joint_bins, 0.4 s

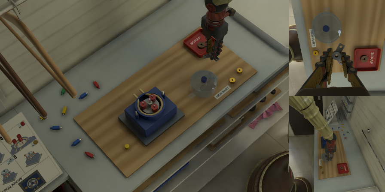R joints -5 22 38 93 -1 27 -75, 558 45 152, 0 -1 -100, 99 -16 0, 21. Torso joints 327. Camera -20 1000 1563, 39 -38 -84, -76 -64 -7

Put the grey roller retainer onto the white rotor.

98 127 117 119 128 150 157 22 128
